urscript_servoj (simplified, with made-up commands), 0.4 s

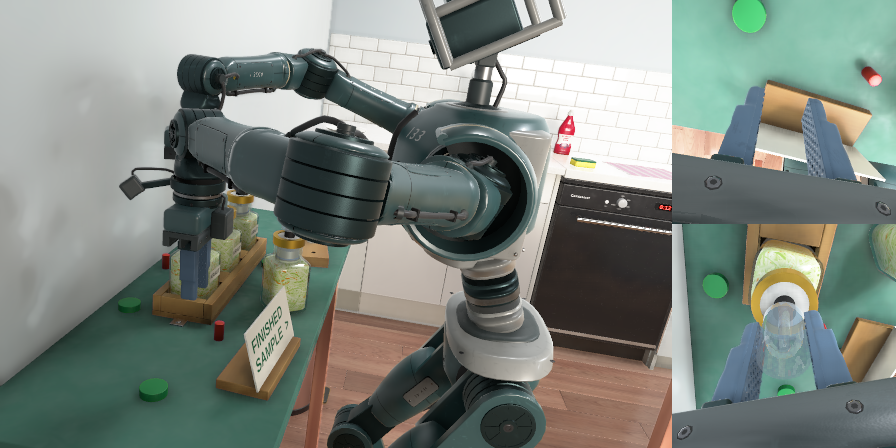R joints 110 0 -101 70 -67 87 -44, 473 63 205, 0 0 -100, -93 -37 0, 31. L joints 114 64 -110 118 -80 86 -128, 393 273 151, 0 0 -100, 0 -100 0, 30. Torso joints 363. Base. Camera 145 936 485, 9 -95 -31, -98 -13 11
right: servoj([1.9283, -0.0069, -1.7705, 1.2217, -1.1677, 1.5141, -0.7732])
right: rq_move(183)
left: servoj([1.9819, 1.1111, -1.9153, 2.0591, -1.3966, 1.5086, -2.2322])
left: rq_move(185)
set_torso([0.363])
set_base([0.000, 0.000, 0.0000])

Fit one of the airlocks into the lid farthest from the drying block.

right: servoj([1.8705, -0.0206, -1.8016, 1.2102, -1.1897, 1.4839, -0.7771])
right: rq_move(206)
left: servoj([1.9787, 1.1070, -1.9162, 2.0490, -1.3951, 1.5077, -2.2386])
